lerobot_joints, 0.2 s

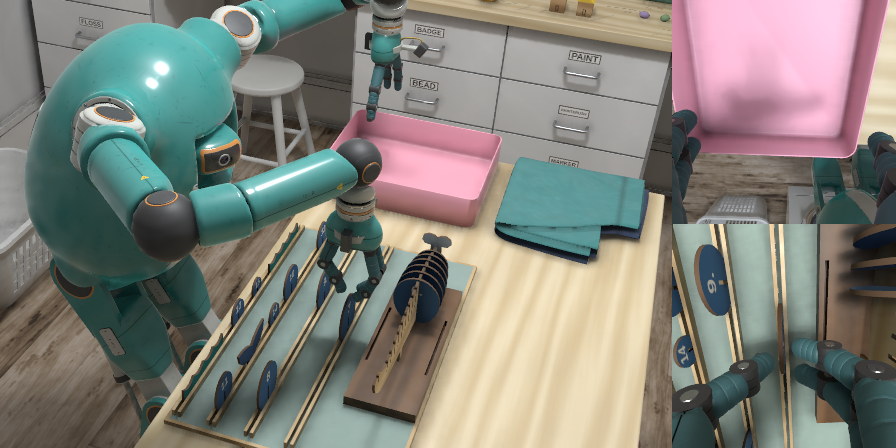R joints 98 72 -67 105 99 -92 55, 485 -230 115, 0 2 -100, 100 1 0, 13, tips 0 -16 146, 12 14 147, -12 15 147. L joints 77 85 -28 124 -72 109 -28, 373 287 189, 1 0 -100, 0 -100 0, 126, tips 0 75 145, 12 -74 147, -12 -74 147. Torso joints 439. Base. Camera 830 -1384 1062, -25 78 -57, 94 33 4
{"right_j1.pos": 98.1, "right_j2.pos": 72.2, "right_j3.pos": -66.6, "right_j4.pos": 104.7, "right_j5.pos": 98.8, "right_j6.pos": -92.3, "right_j7.pos": 54.8, "right_grip.pos": 11, "right_thumb_x.pos": 0.0, "right_thumb_y.pos": -15.9, "right_thumb_z.pos": 145.8, "right_index_x.pos": 11.5, "right_index_y.pos": 14.1, "right_index_z.pos": 146.6, "right_middle_x.pos": -11.5, "right_middle_y.pos": 14.9, "right_middle_z.pos": 147.0, "left_j1.pos": 77.4, "left_j2.pos": 85.0, "left_j3.pos": -28.4, "left_j4.pos": 123.7, "left_j5.pos": -71.5, "left_j6.pos": 109.3, "left_j7.pos": -27.9, "left_grip.pos": 100, "left_thumb_x.pos": 0.0, "left_thumb_y.pos": 75.1, "left_thumb_z.pos": 145.4, "left_index_x.pos": 11.5, "left_index_y.pos": -74.0, "left_index_z.pos": 146.6, "left_middle_x.pos": -11.5, "left_middle_y.pos": -74.0, "left_middle_z.pos": 146.6, "t1.pos": 439.1, "forward.pos": 0.0, "left.pos": 0.0, "turn_left.pos": 0.0}

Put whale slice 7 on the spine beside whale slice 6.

{"right_j1.pos": 96.8, "right_j2.pos": 72.2, "right_j3.pos": -66.9, "right_j4.pos": 105.5, "right_j5.pos": 97.8, "right_j6.pos": -91.1, "right_j7.pos": 55.1, "right_grip.pos": 9, "right_thumb_x.pos": 0.0, "right_thumb_y.pos": -13.4, "right_thumb_z.pos": 145.8, "right_index_x.pos": 11.5, "right_index_y.pos": 12.2, "right_index_z.pos": 146.6, "right_middle_x.pos": -11.5, "right_middle_y.pos": 12.3, "right_middle_z.pos": 146.9, "left_j1.pos": 77.4, "left_j2.pos": 85.0, "left_j3.pos": -28.4, "left_j4.pos": 123.7, "left_j5.pos": -71.5, "left_j6.pos": 109.3, "left_j7.pos": -28.0, "left_grip.pos": 100, "left_thumb_x.pos": 0.0, "left_thumb_y.pos": 75.1, "left_thumb_z.pos": 145.4, "left_index_x.pos": 11.5, "left_index_y.pos": -74.0, "left_index_z.pos": 146.6, "left_middle_x.pos": -11.5, "left_middle_y.pos": -74.0, "left_middle_z.pos": 146.6, "t1.pos": 439.0, "forward.pos": -0.1, "left.pos": 0.0, "turn_left.pos": 0.0}
